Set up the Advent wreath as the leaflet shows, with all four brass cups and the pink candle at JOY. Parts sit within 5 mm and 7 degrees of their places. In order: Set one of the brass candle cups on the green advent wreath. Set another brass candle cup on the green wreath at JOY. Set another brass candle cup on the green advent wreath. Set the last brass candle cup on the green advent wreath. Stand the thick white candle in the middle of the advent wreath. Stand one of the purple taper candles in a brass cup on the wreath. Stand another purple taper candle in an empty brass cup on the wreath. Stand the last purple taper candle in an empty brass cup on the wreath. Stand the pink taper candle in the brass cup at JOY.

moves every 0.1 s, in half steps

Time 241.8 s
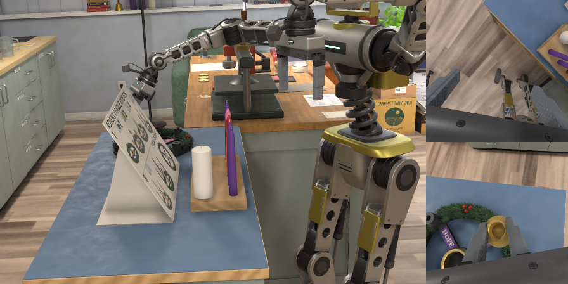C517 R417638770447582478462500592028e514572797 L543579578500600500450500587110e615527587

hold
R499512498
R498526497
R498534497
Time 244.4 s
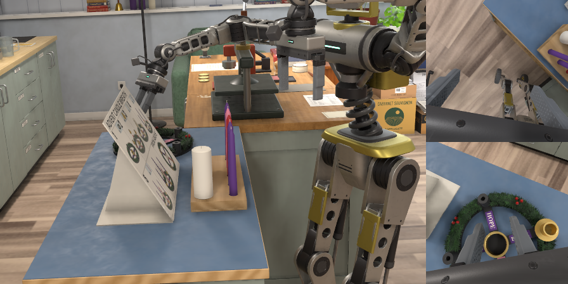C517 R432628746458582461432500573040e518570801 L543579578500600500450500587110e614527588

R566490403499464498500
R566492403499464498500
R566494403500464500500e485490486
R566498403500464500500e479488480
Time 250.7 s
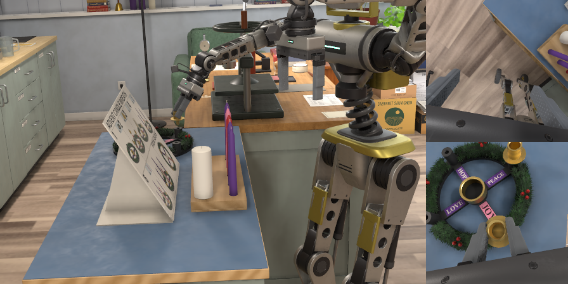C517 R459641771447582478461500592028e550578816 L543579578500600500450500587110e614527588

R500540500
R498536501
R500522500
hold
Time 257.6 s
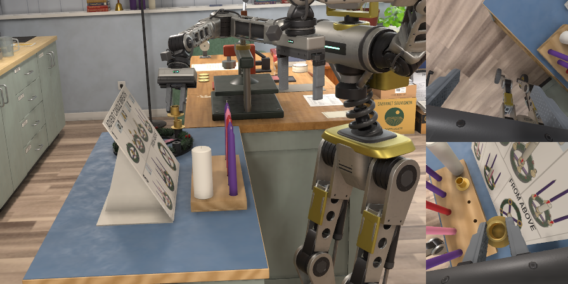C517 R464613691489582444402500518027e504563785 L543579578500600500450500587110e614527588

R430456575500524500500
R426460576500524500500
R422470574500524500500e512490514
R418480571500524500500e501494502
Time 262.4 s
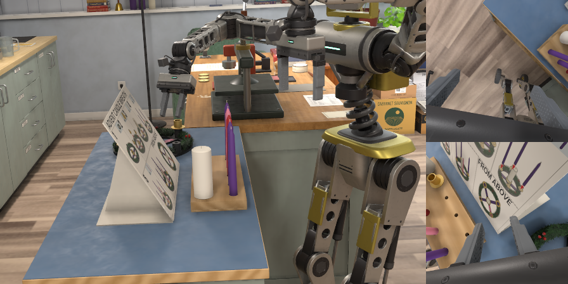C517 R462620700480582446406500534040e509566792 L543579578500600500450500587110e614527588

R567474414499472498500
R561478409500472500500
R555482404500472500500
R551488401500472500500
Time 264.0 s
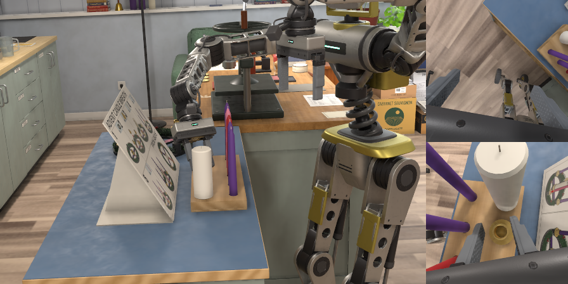C517 R486641637522582447408500462040e492579734 L543579578500600500450500587110e614527588

R498500501
R500500500500500500500
hold
R500500500
R500504500
R500520500
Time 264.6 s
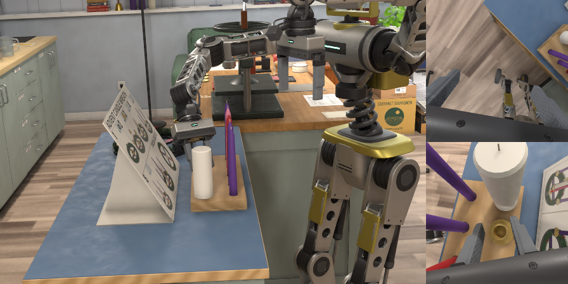C517 R486641637522582447408500462040e492579734 L543579578500600500450500587110e614527588

R500538500
R500546500
R500544500
R500526500
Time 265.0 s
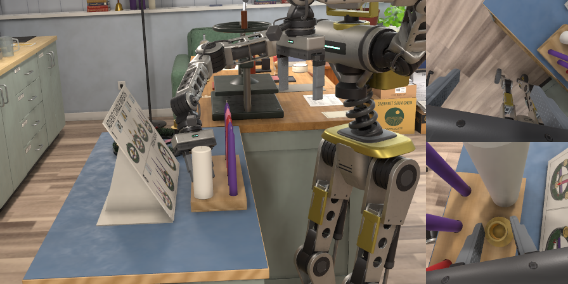C517 R486650637522582447408500462040e493584732 L543579578500600500450500587110e614527588

hold
hold
R500500500500500500460
hold
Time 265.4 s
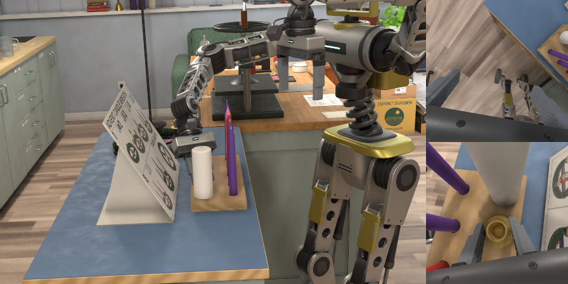C517 R486651637522582447408500462028e493584732 L543579578500600500450500587110e614527588

hold
hold
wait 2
R500482500
R500464500
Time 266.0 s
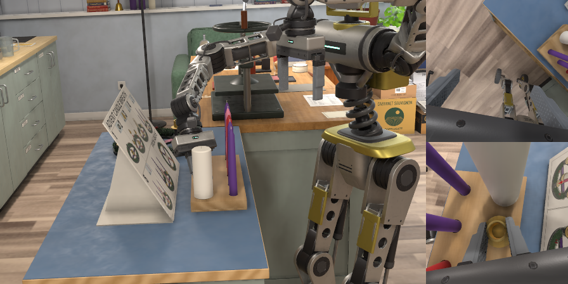C517 R486648637522582447408500462028e493584732 L543579578500600500450500587110e614527588

R498454504500502500500
R498456511500506500500
R489460537500514500500e493462549
R484468565500522500500e493460573
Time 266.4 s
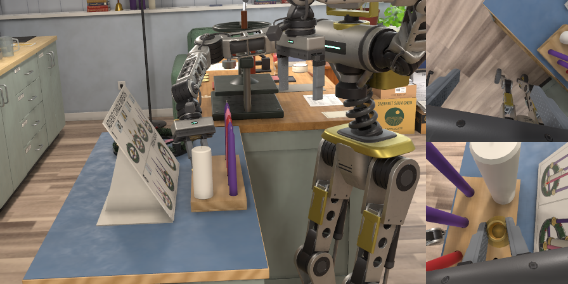C517 R484640642518582446405500469028e492577738 L543579578500600500450500587110e614527588

R478474588500530500500e499460596
R475480598500532500500
R473484601499532498500
R471492603501532497500
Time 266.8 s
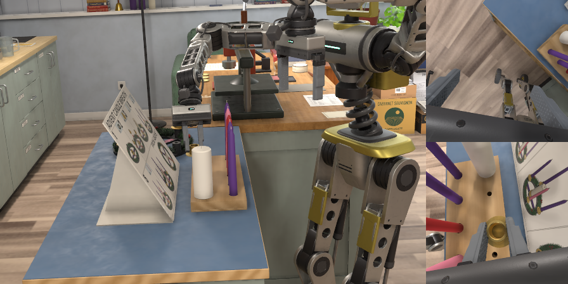C517 R479636663505582442400500492028e493570759 L543579578500600500450500587110e614527588

R471492603502534499500
R471492603500534500500
R471494603500532500500
R470496604500532500500e546494580
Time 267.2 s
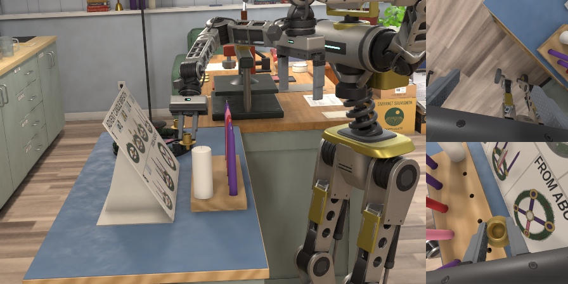C517 R473634685490582443401500517028e500569779 L543579578500600500450500587110e614527588

R470500604502532499500
R470500604500534500500
R470502604502534499500
R470504604502532499500
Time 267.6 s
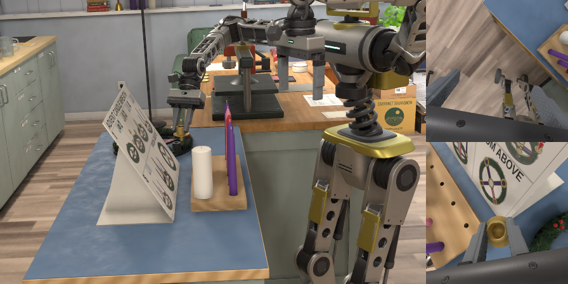C517 R466634707477582447409501541028e512570795 L543579578500600500450500587110e614527588

R471508603501532502500
R474514599501532502500
R479520575500526500500
R485522549500518500500
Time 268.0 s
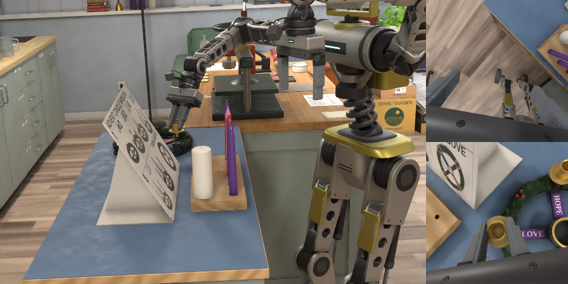C517 R461638726467582453419500558028e523572805 L543579578500600500450500587110e614527588

R493516525500510500500
hold
hold
R499500498
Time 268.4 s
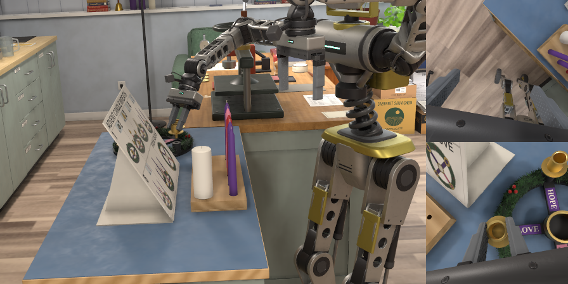C517 R461639728465582454421500561028e524573806 L543579578500600500450500587110e614527588

R499502498
R500516500
R500532500
R500540500
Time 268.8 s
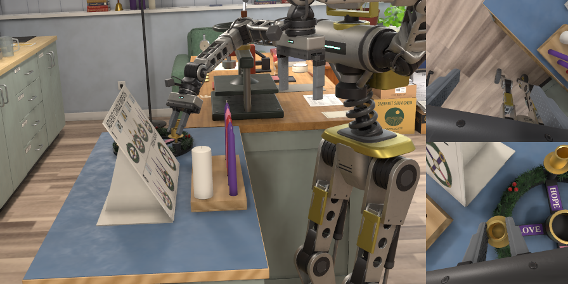C517 R460644728465582454421500561028e523573805 L543579578500600500450500587110e614527588

R500536500
R500522500
hold
hold
hold
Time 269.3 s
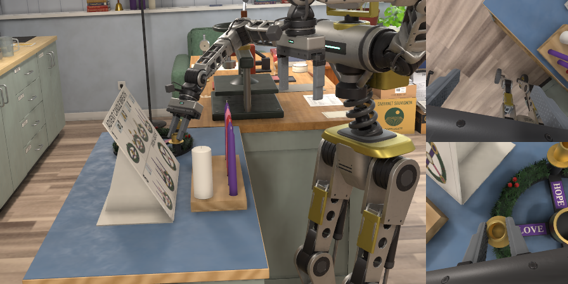C517 R460647728465582454421500561028e522573804 L543579578500600500450500587110e614527588

R500504500502500499512
hold
hold
R502500499
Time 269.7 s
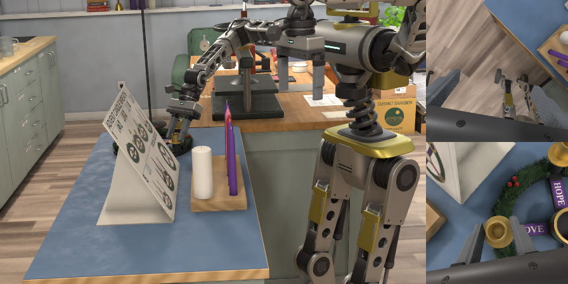C517 R460648728465582455421500561040e521573803 L543579578500600500450500587110e614527588

hold
hold
hold
R498478501
R501452497
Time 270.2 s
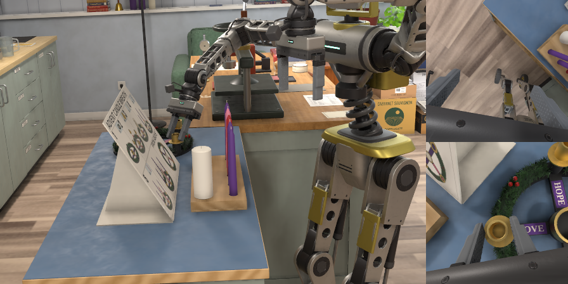C517 R460646728465582455421500561040e522573804 L543579578500600500450500587110e614527588

R506432481502494499500
R510426462503488498500
R515432434505484497500
R520446413507482495528e449476458 Le502500499
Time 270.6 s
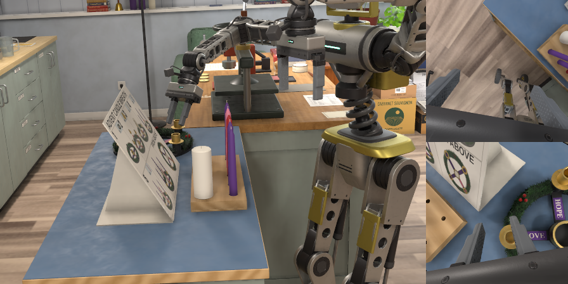C517 R462632720470583454416500555040e520572803 L543579578500600500450500587110e614527588

R523456404507482495500
R522462402508482497500
R522470399508482497500
R524472398507482495500
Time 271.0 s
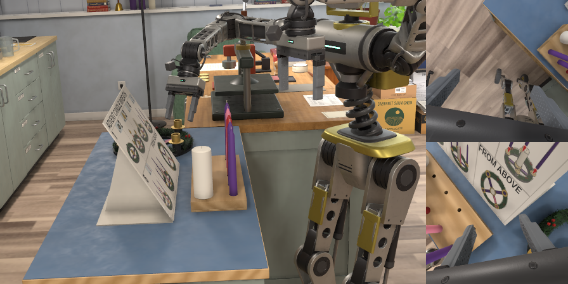C517 R467623699478587455410499543068e507566789 L543579578500600500450500587110e614527587

R524476398507482495500e448468414
R524478398506482498500e454468410
R523478396506482498500e460472404
R525480395506482498500
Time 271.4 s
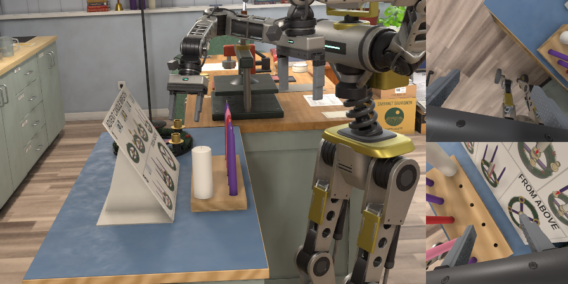C517 R473618677486590458405500531068e497559770 L543579578500600500450500587110e614527587

R523484396506482498500
R524486398506482498500
R524486398508482497500
R525488395507482500500
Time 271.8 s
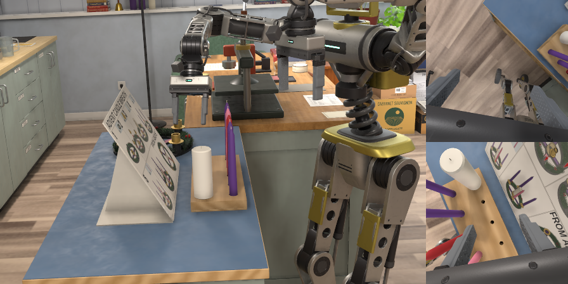C517 R478615655494592461402500518068e493557747 L543579578500600500450501587110e614527587

R525490395507482500500
R523492396507482500500
R524496398507482500500e527500384
R522500402506482501500
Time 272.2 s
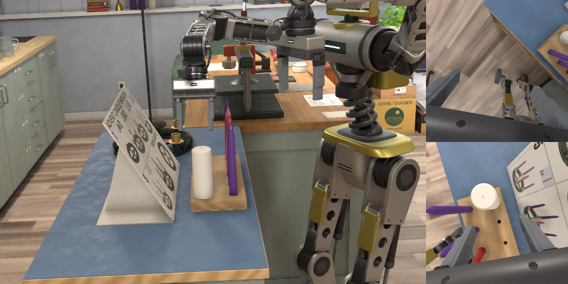C517 R483614633499594466400500504068e496557722 L543579578500600500450501587110e614527587

R517508423506486501500
R512516448503490501500
R505514475
hold
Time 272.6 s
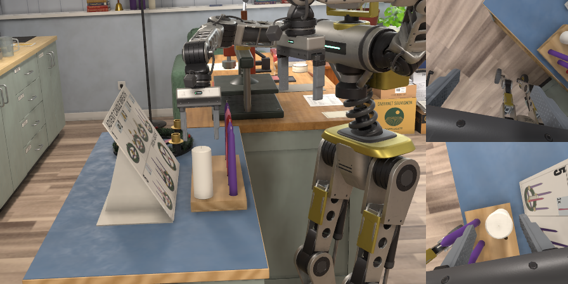C517 R486616620502595469400500496068e501560708 L543579578500600500450500587110e614527587

R497500499500500500500
hold
R500500500
R500504500
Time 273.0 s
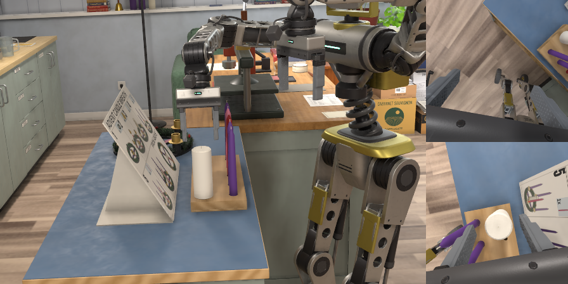C517 R486616620502595469400500496068e501560707 L543579578500600500450500587110e614527587

R500516500
R500532500
R500542500
R498546501
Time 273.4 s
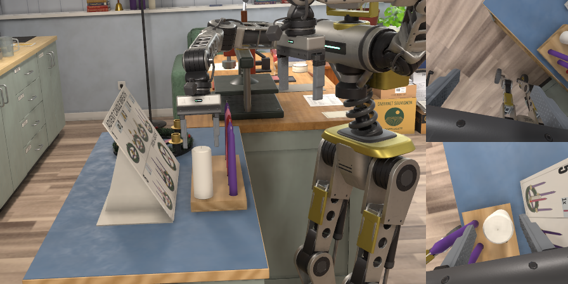C517 R486622620502595469400500496068e501563707 L543579578500600500450500587110e614527587

R500544500
R500538500
R500522500
R500508500
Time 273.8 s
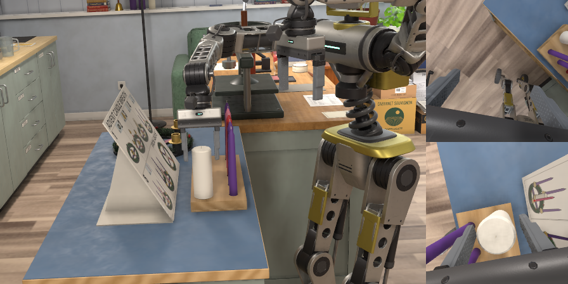C517 R486629620502595469400500496068e501567707 L543579578500600500450500587110e614527587

hold
R500500500500500500460
R500500500500500500460
R500498500500500500460
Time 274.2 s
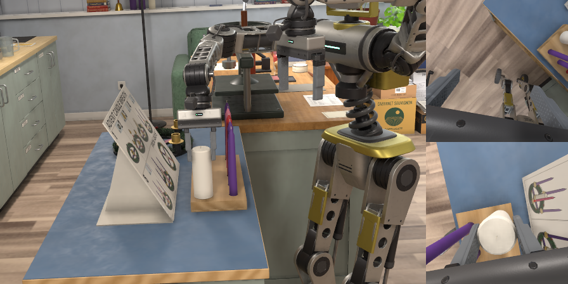C517 R486630620501595469400500496049e501567707 L543579578500600500450500587110e614527587

R500500500500500500490
R500500500500500500490
R500500500500500500490
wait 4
R499482503
R500464510500504500500
R497454534500510500500
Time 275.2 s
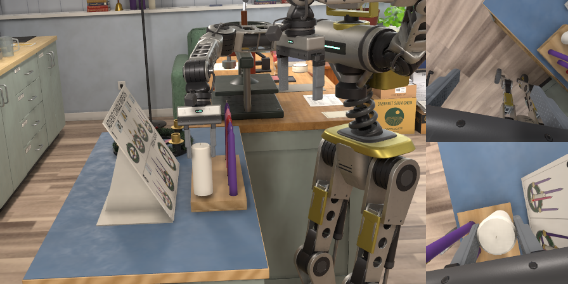C517 R486626621501595469400500497050e500565708 L543579578500600500450500587110e614527587

R496458564500516500500
R490462590500522500500
R486466602500526500500
R482470607500528500500
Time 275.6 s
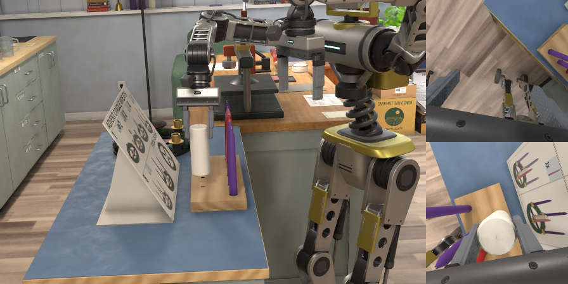C517 R484618638496595469401500512050e495557726 L543579578500600500450500587110e614527587

R480474609502526499500
R477476611502526499500e499474603
R474478610500526500500e506478603
R472478610500528500500e512486601
